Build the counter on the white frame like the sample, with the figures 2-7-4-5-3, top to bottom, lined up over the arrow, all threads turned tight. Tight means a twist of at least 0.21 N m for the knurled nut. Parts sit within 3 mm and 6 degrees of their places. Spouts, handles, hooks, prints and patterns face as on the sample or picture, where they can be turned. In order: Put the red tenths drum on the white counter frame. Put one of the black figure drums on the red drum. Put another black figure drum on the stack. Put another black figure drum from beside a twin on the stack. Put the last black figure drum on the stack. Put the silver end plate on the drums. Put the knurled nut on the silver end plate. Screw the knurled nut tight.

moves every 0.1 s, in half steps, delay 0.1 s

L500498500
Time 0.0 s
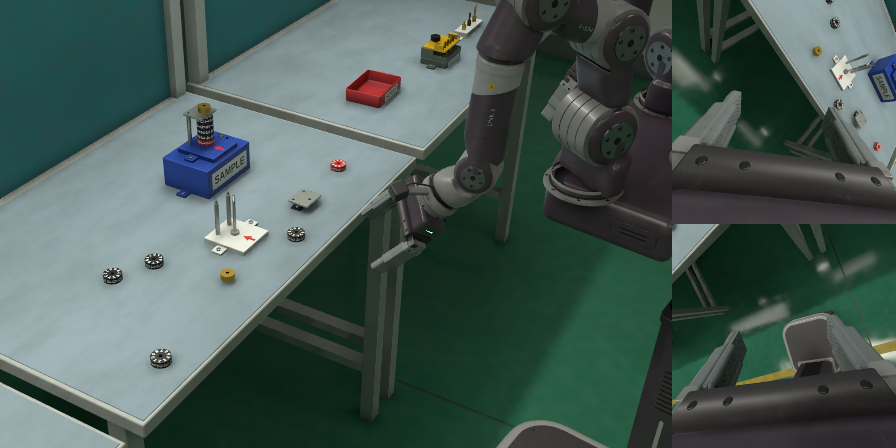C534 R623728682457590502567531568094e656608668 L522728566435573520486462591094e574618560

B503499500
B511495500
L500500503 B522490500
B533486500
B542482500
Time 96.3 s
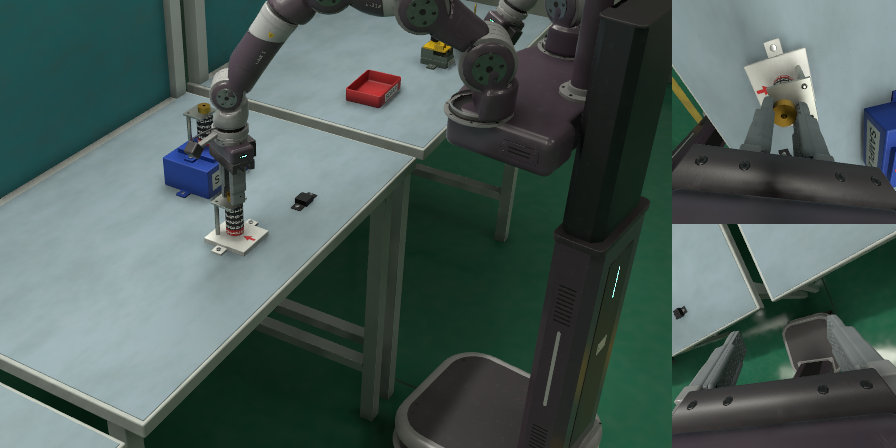C534 R588728745457590502567530568094e621608730 L457753637500600500461500592025e502643638

hold
hold
L503498500500500500500
hold
L503498500500498500510
L503498500500492500509
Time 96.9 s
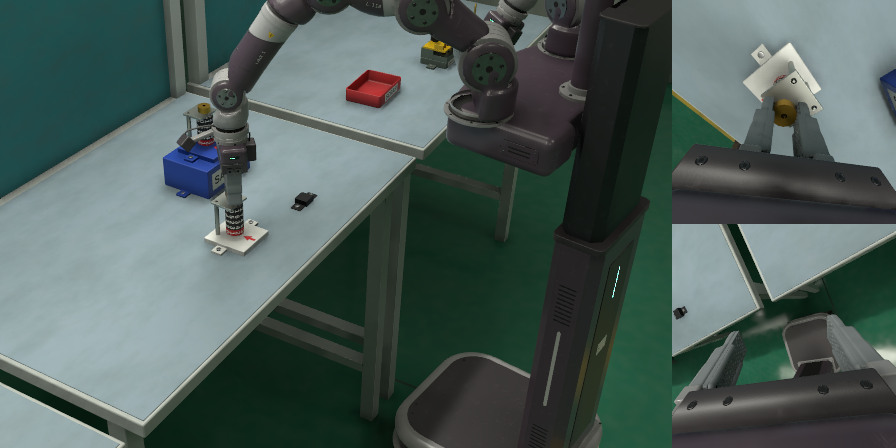C534 R588728745457590502567530568094e621608730 L457753637500600500478500598027e502643638

L503496500500480500500
L503496500500444500500
L503496500500408500500
L503498500500396500500
L503498500500392500500
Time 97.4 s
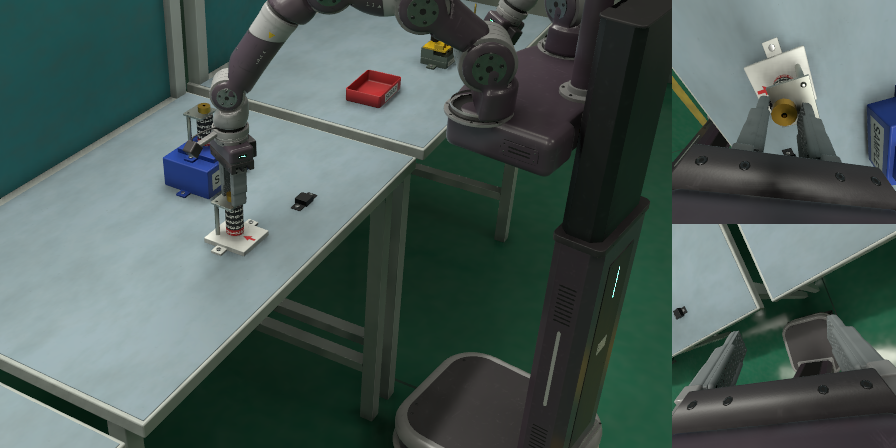C534 R588728745457590502567530568094e621608730 L457753637500600500425500566034e502643638

L502498499500392500500
L502496499500392500500
L503496500500392500500
L503498500499390498500
L503498500499394498500
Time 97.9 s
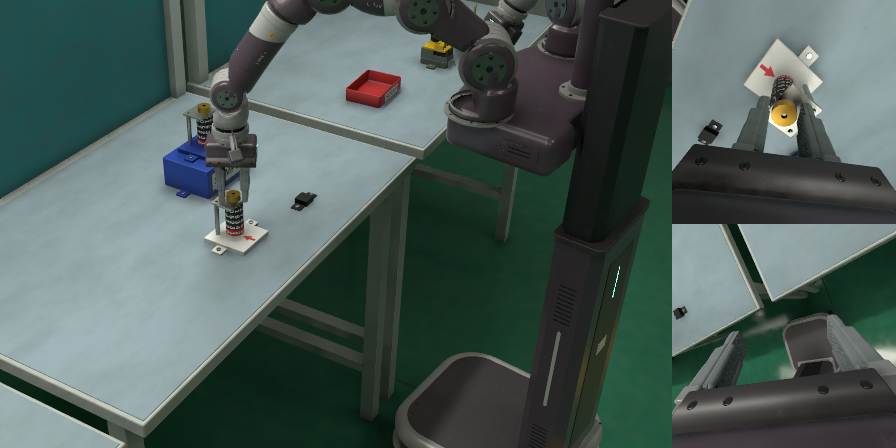C534 R588728745457590502567530568094e621608730 L457753637500600501403500477034e502643638

L503498500498394501500
L503498500498392501500
L503498500500392500500
L503498500500390500500
L503498500500392500500
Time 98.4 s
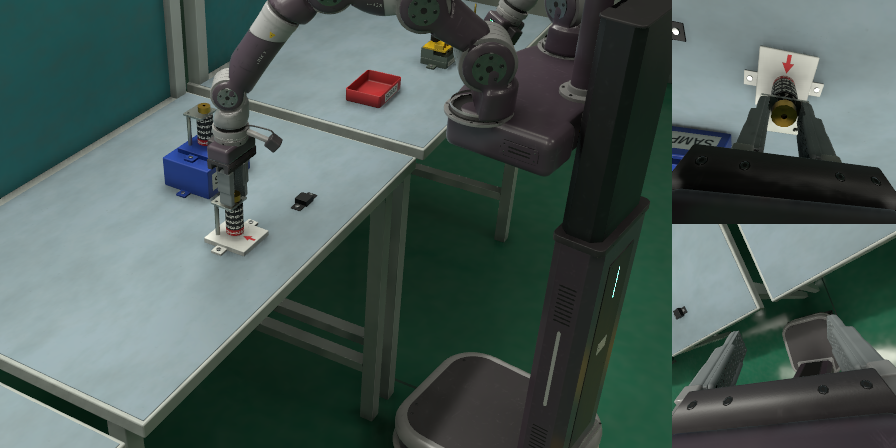C534 R588728745457590502567530568094e621608730 L457753637500600500471500404034e503643638

L503496500500392500500
L503496500500392500500
L503498500500392500500
L503498500500392500500
L503498500500392500500
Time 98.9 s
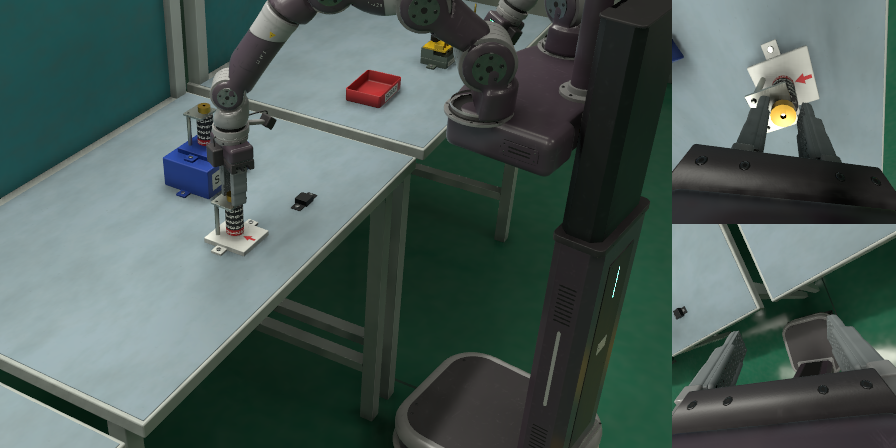C534 R588728745457590502567530568094e621608730 L457753637500600500568500427034e503643638

L502498499500392500500
L503498500500392500500
L503498500500392500500
L503498500500390500500
L503498500500392500500
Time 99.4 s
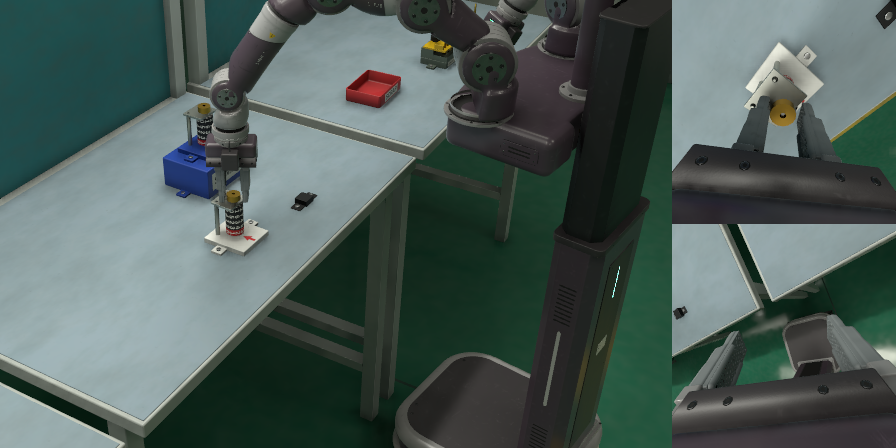C534 R588728745457590502567530568094e621608730 L457753637500600500597500522034e503643638

L501498502498392501500
L503498500498398501466
L503498500500430500500
hold
L503496500500534500500
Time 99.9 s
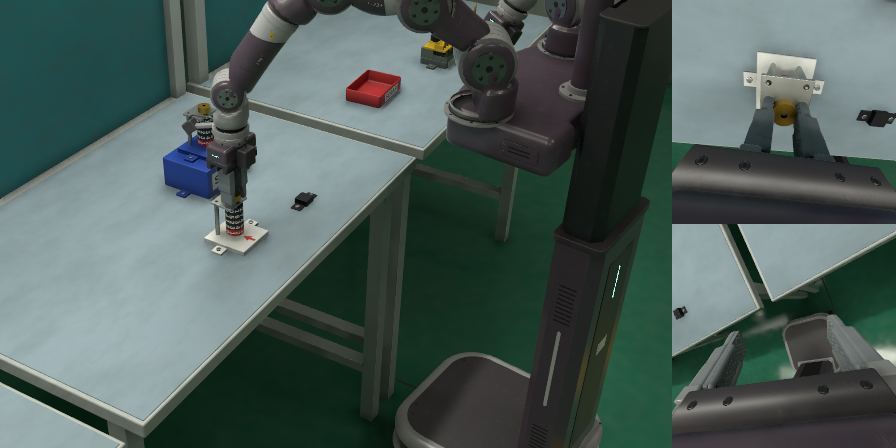C534 R588728745457590502567530568094e621608730 L457753637500600500549500587025e503643638

L503498500500584500500
L503498500500604500500
L503498500500610500500
L503498500500610500500
L504498502500608500500
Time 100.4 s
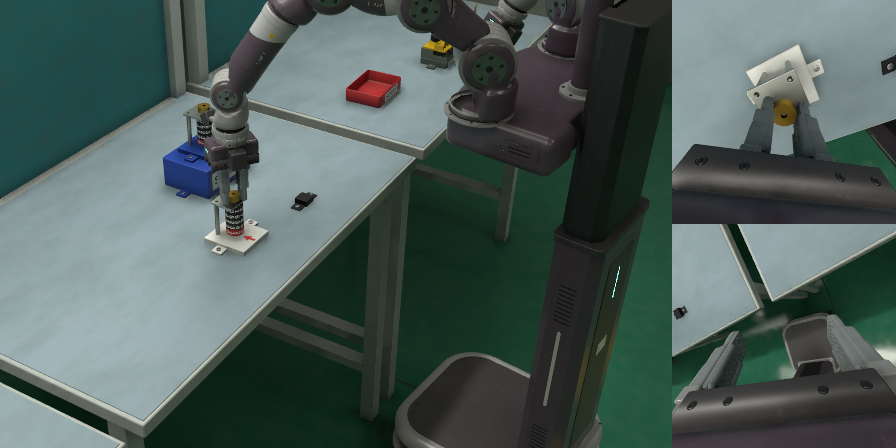C534 R588728745457590502567530568094e621608730 L457753637500600500598500522025e503644638

L504498502500608500500
L504498502500608500500
L504498502500610500500
L506498500502610499500
L506498500502610499500
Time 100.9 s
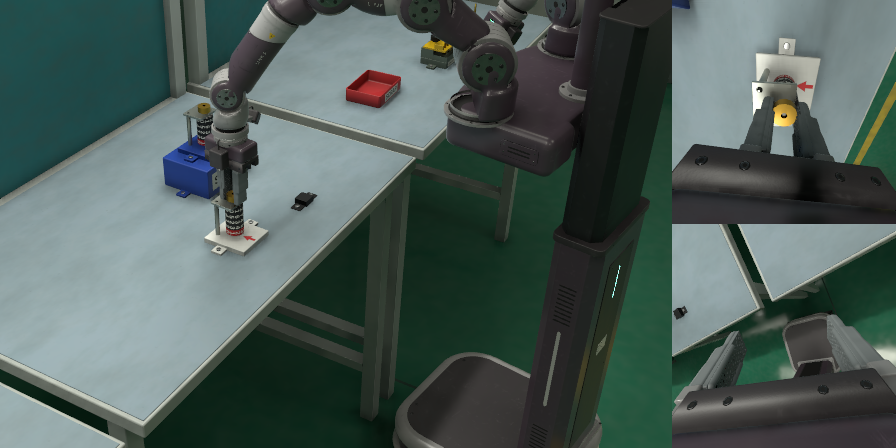C534 R587728745457590502567530568094e621608730 L457753637500600500567500426025e503644638

L506498500500608500500
L506498500500608500500
L506498500502608499500
L506498500502608499500
L506498500502606499500
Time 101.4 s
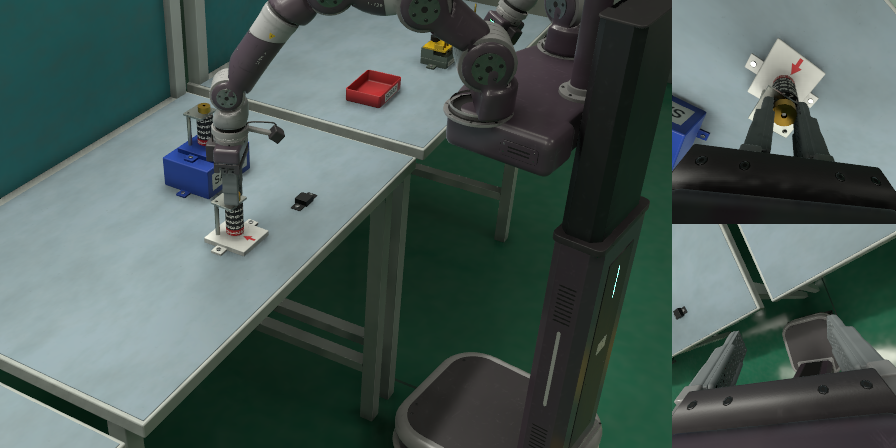C534 R588728745457590502567530568094e621608730 L457753637500600500460500408025e503644638

L506498500502608499500
L504498499502608499500
L504498499502610499500
L504498499500610500500
L504498499500610500500
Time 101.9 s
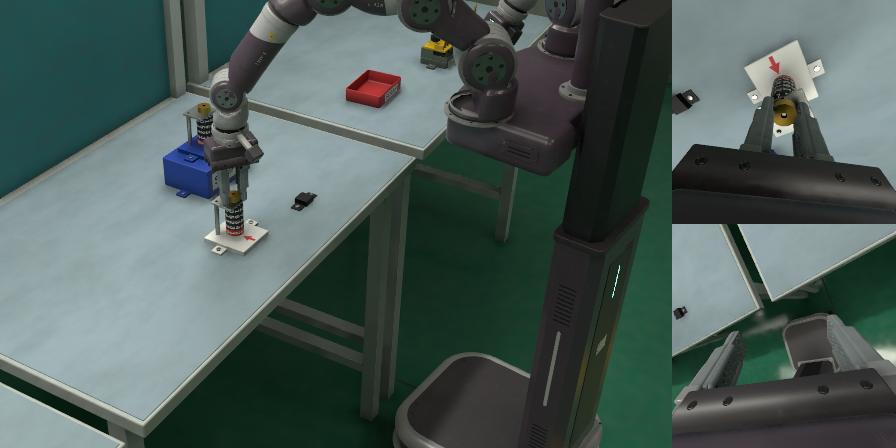C534 R588728745457590502567530568094e621608730 L457753637500600500402500478025e503644638

L504498499500608500500
L504498499500608500500
L504498499500608500500
L504498499502608499500
L504498499502600499500
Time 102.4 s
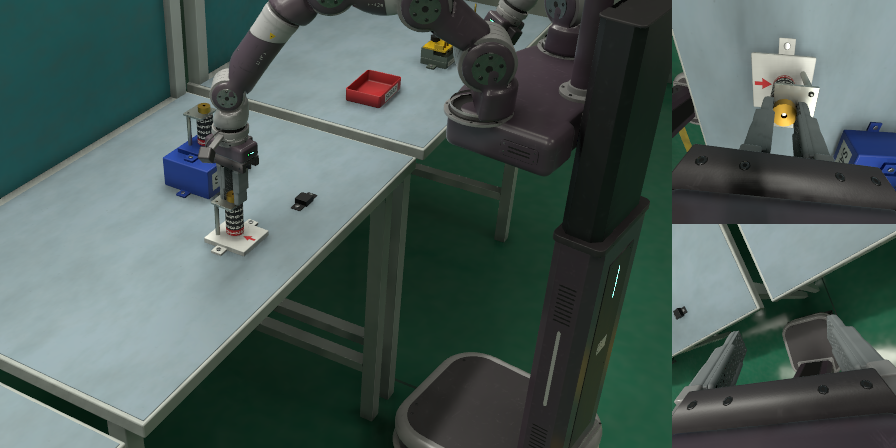C534 R588728745457590502567530568094e621608730 L457753637500600500432500574025e503644638

L504498499501562502500
L503498500501522502500
hold
hold
L503498500500500500510
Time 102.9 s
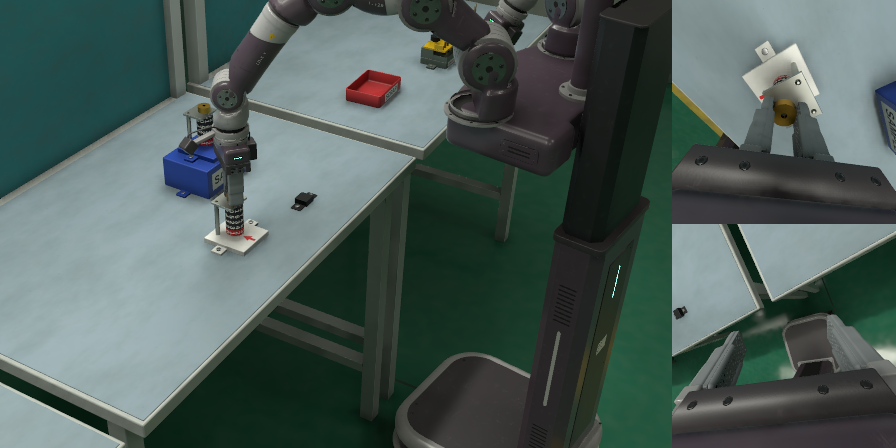C534 R588728745457590502567530568094e621608730 L457753637500600500465500594025e503644638

L503498500500500500509
hold
hold
L502496499500476500500
L503496500500434500500
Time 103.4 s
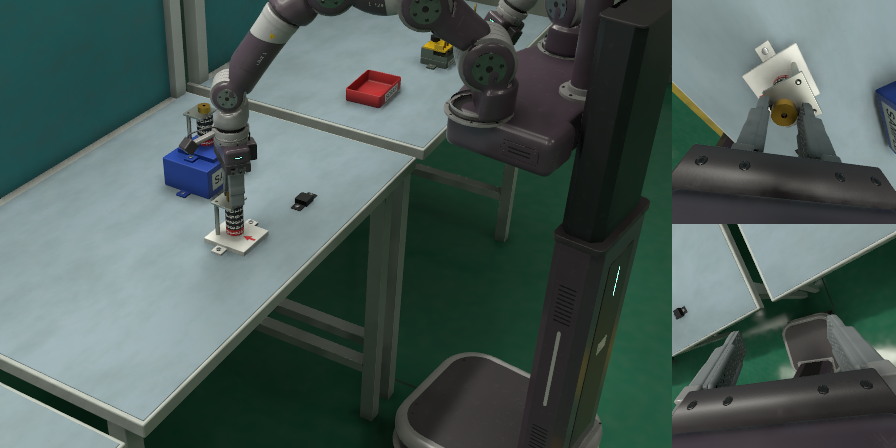C534 R588728745457590502567530568094e621608730 L457753637500600500452500588034e503644638

L503496500500406500500
L503496500500398500500
L503498500500398500500
L503498500500396500500
L503498500500398500500
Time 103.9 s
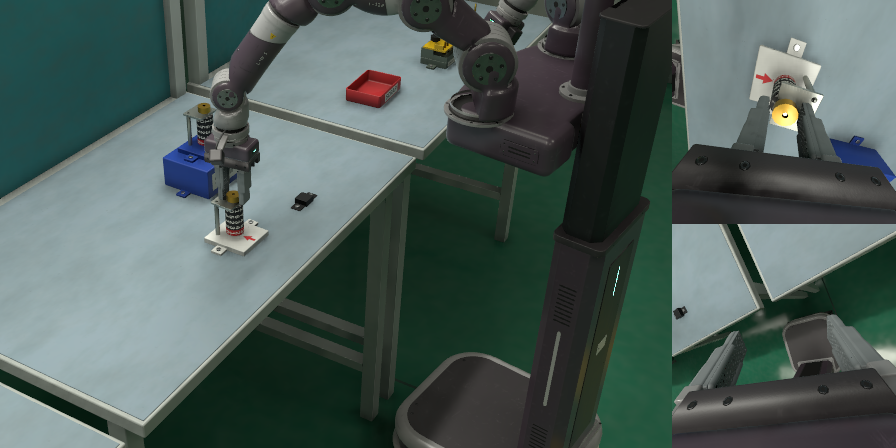C534 R588728745457590502567530568094e621608730 L457753637500600501402500519034e503644638

L503498500499398498500
L503498500499398498500
L500498500500398500500
L500496500500400500500
L503496500500398500500
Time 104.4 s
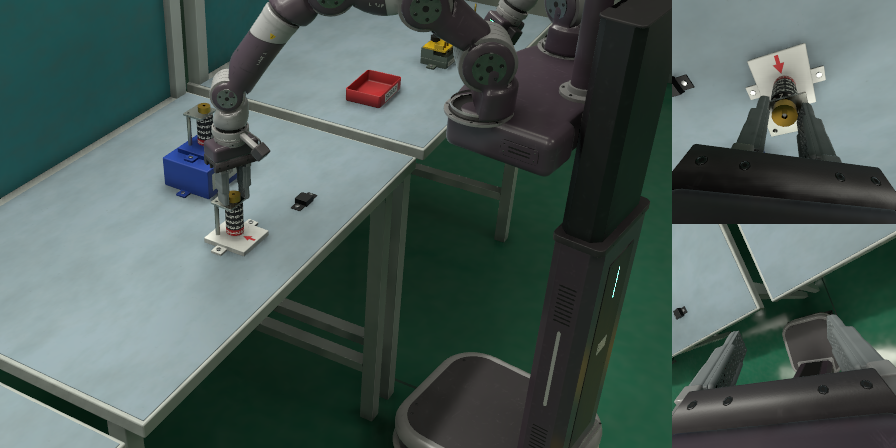C534 R588728745457590502567530568094e621608730 L457753637500600501430501429034e503644638

L503498500498398501500
L503498500499398498500
L503498500500398500500
L503498500500398500500
L503498500500398500500
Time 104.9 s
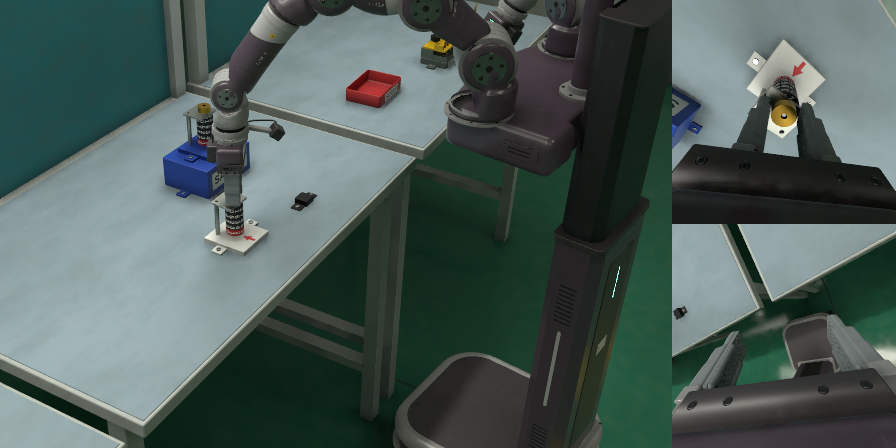C534 R588728745457590502567530568094e621608730 L457753637500600500520500402034e503644638

L503498500500398500500
L503498500500398500500
L503498500500396500500
L502498499500398500500
L502496499500398500500
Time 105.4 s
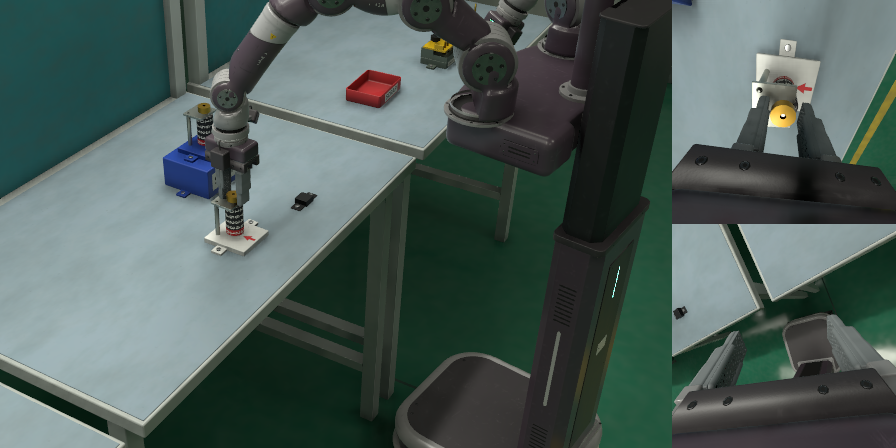C534 R588728745457590502567530568094e621608730 L457753637500600501593500464034e503644638

L503496500500400500500
L503498500499398498500
L503498500499422498500
L503498500498462501500
hold
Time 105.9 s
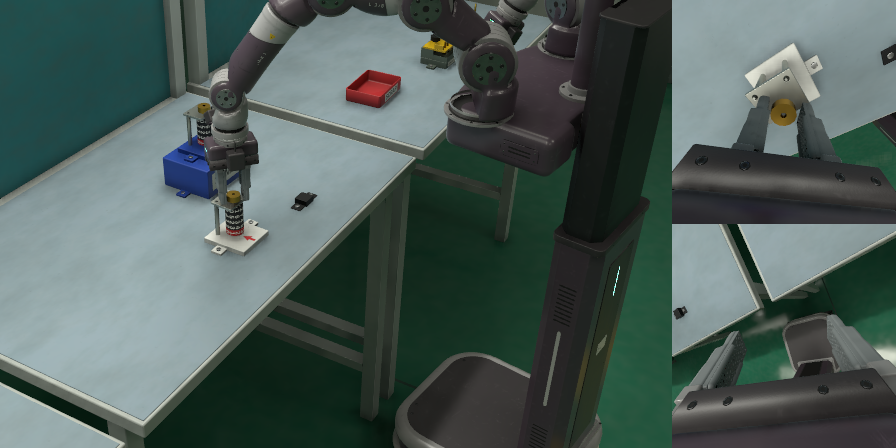C534 R588728745457590502567530568094e621608730 L457753637500600500593500537034e503644638

hold
L503498500500502500466
hold
hold
hold
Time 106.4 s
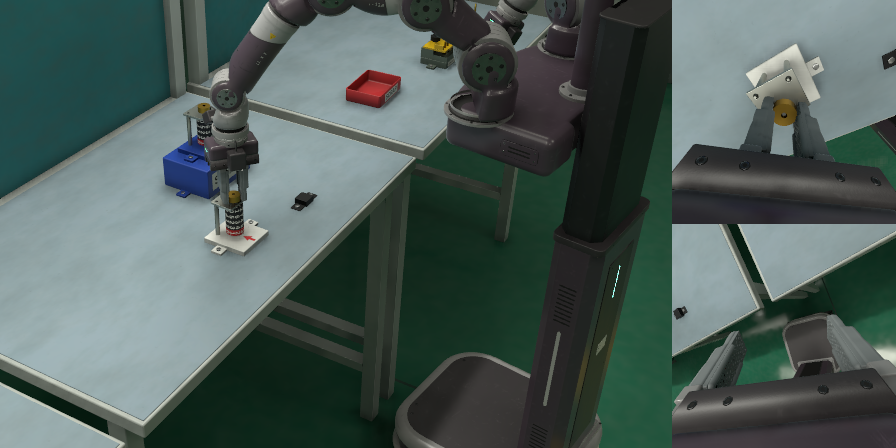C534 R587728745457590502567530568094e621608730 L457753637500600500593500537025e503644638

L504498502500522500500
L504498502500564500500
L504498502500594500500
L504498502502602499500
L504498502502604499500
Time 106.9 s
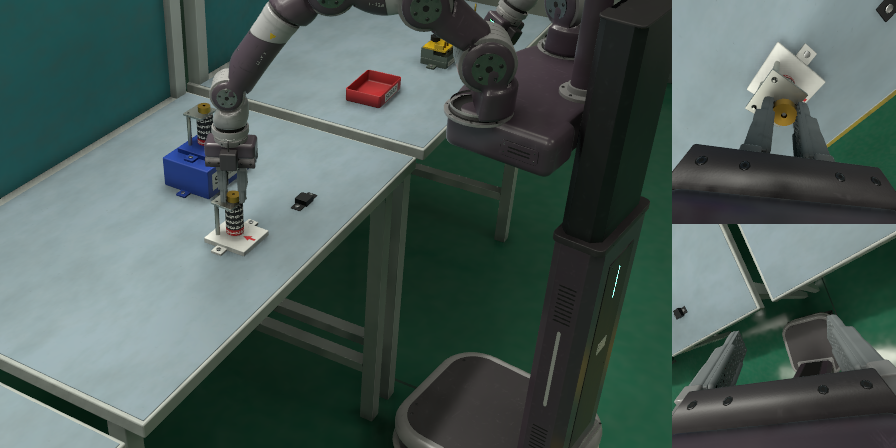C534 R588728745457590502567530568094e621608730 L457753637500600500594500467025e503644638

L504498502502602499500
L504498502502604499500
L506498500502602499500
L506498500502600499500
L506498500502600499500
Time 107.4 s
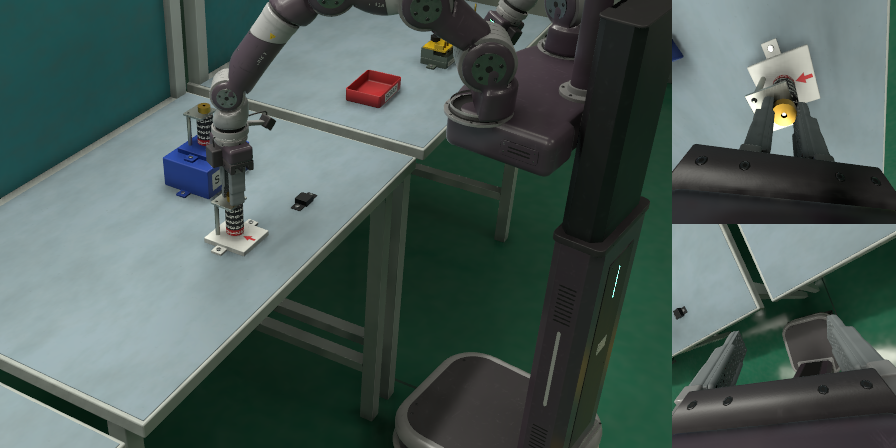C534 R587728745457590502567530568094e621608730 L457753637500600500525500403025e503644638

L506498500502602499500
L506498500502604499500
L506498500502600499500
L506498500502600499500
L506498500502602499500
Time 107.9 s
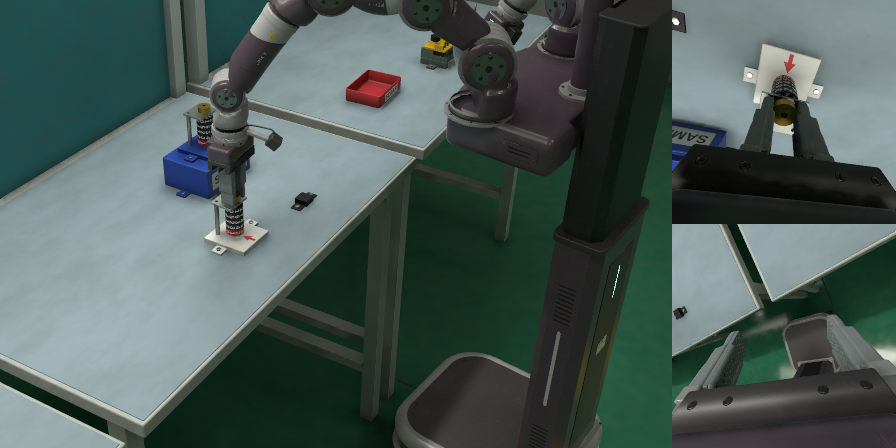C534 R588728745457590502567530568094e621608730 L457753637500600500441500419025e503644638

L506498500502602499500
L506498500502578499500
L504498499502536499500
hold
hold
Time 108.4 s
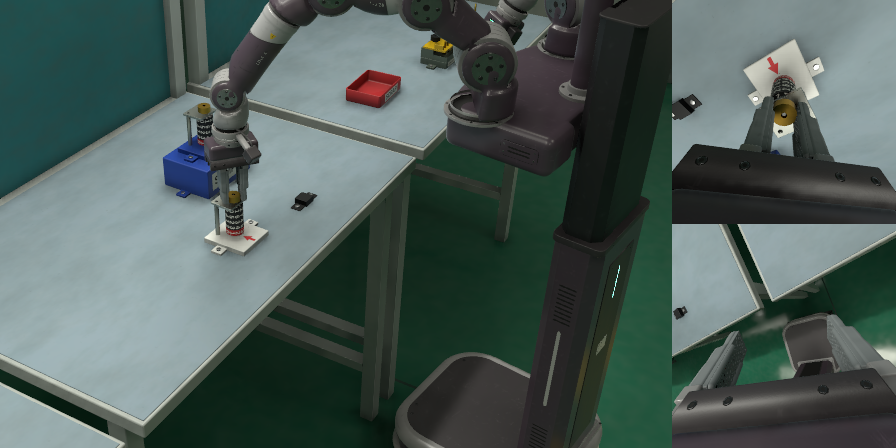C534 R588728745457590502567530568094e621608730 L457753637500600500407500463025e503644638

L503498500500532500500
L503498500500562500500
L503498500502572499500
L503498500502570499500
L503498500500552500500
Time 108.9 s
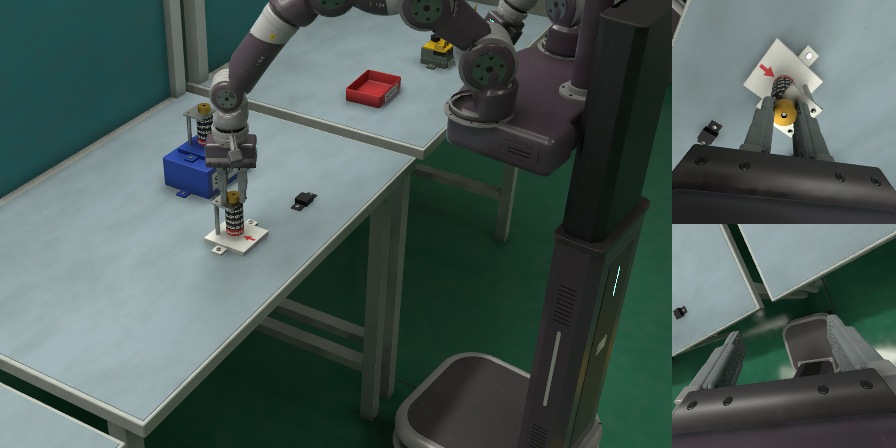C534 R588728745457590502567530568094e621608730 L457753637500600500401500516027e503644638

L503498500500530500500
L503498500500520500500
L503498500500518500500
hold
hold
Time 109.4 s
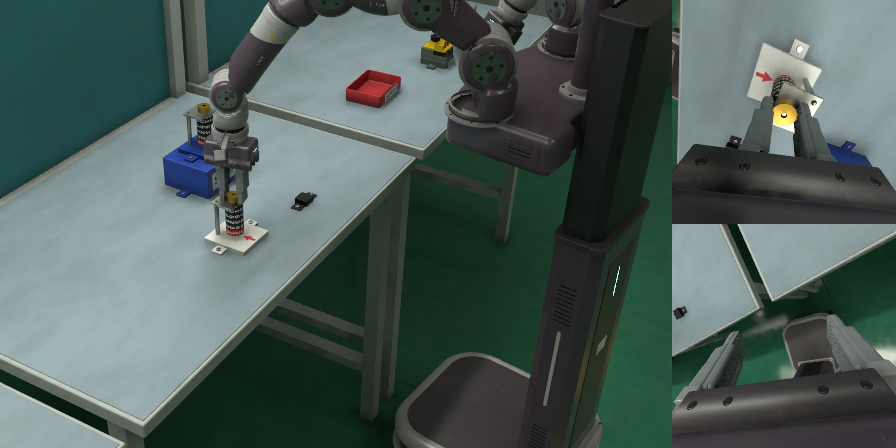C534 R588728745457590502567530568094e621608730 L457753637500600500405500530027e503644638

L503498500500502500519
hold
hold
hold
L503494500
L506486500
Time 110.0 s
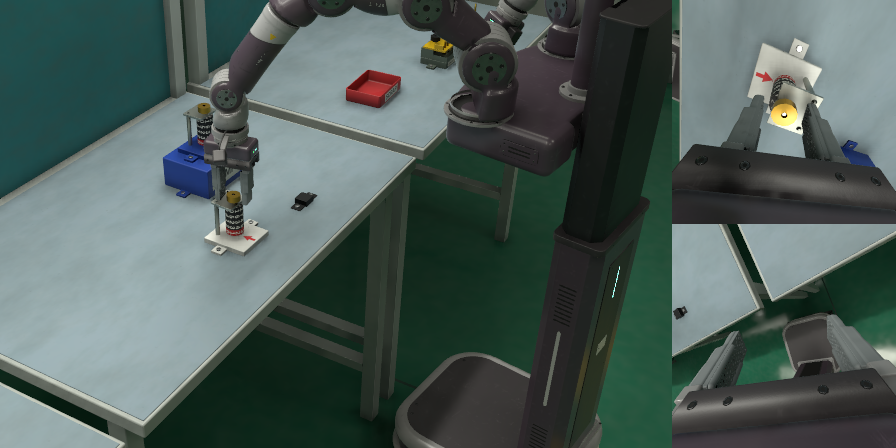C534 R588728745457590502567530568094e621608730 L457753637500600500405500531046e503644638

L510480499497502503500
L524476498485512507500
L539474496472524511500
L546480495462534517500
L547486496456540522500
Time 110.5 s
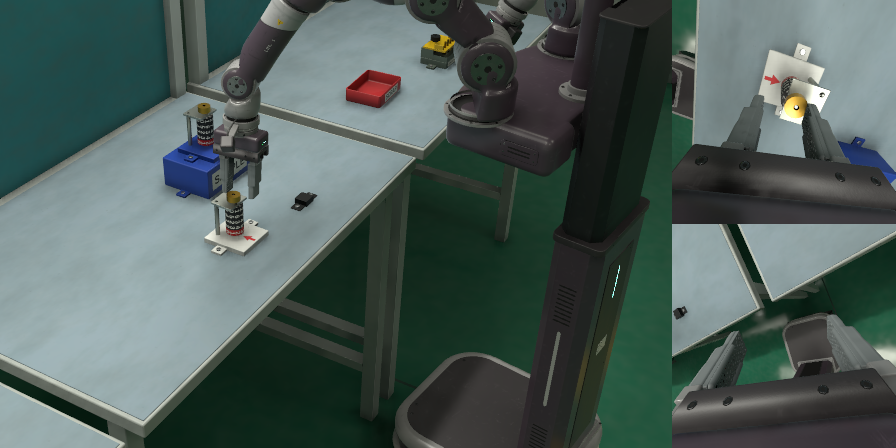C534 R588728745457590502567530568094e621608730 L463748636493599486409499542046e510635644

L544490499457540527500
L541492499461540528500
L541494499462540533500
L540494500463540537500
L539496503469538535500
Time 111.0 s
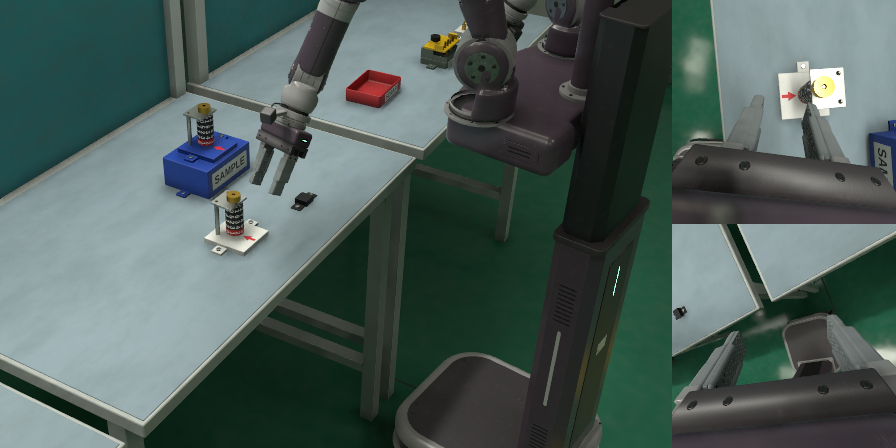C534 R588728745457590502567530568094e621608730 L474746636456580459432500573046e532639652

L538498504476534531500e543530510
L532502504486522523500e516520513
L525504505494510511500e506510510
L517502501497504503500e504504505
Le500500500
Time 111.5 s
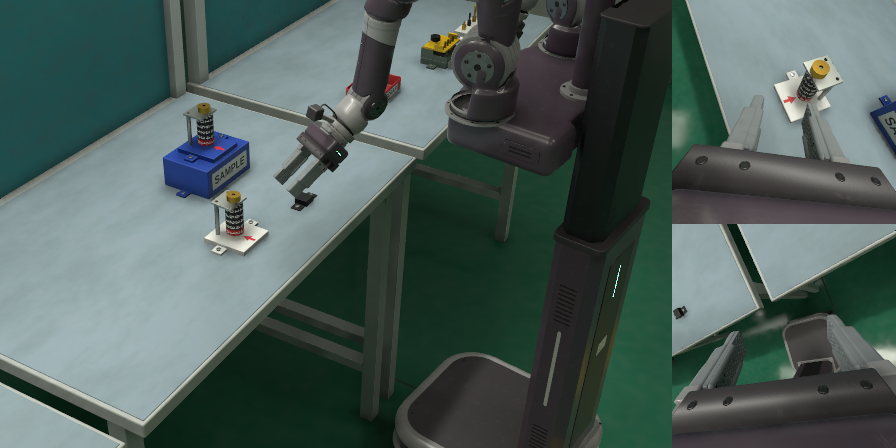C534 R588728745457590502567530568094e621608730 L482746638432562461450500587046e538644654

hold
hold
L502500499
hold
hold
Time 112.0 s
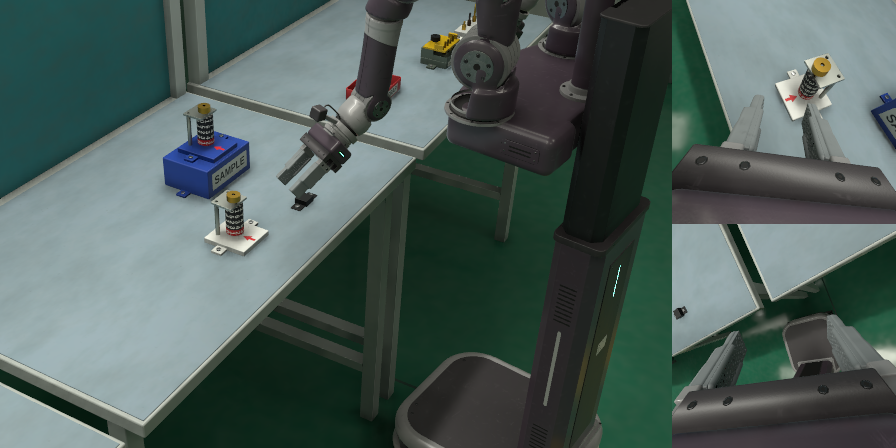C534 R588728745457590502567530568094e621608730 L483746638432561461450500587046e538644654

L500500500
hold
L502500499
hold
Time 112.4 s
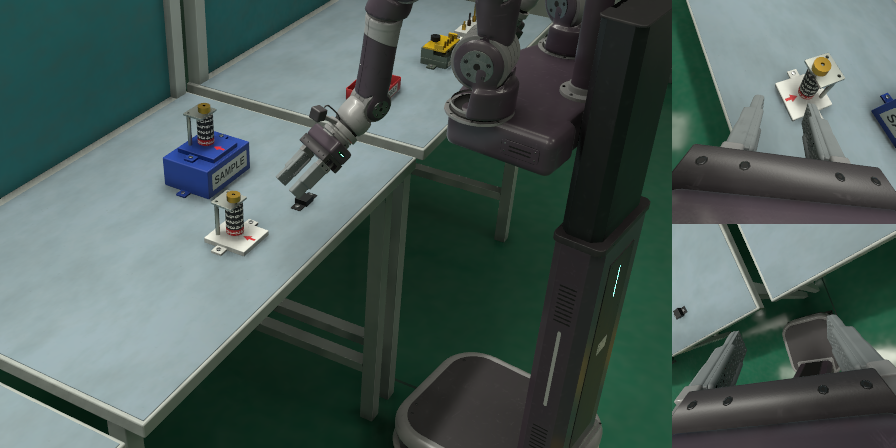C534 R588728745457590502567530568094e621608730 L483746638432561461450500587046e538644654

hold
hold
hold
hold
hold
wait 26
done
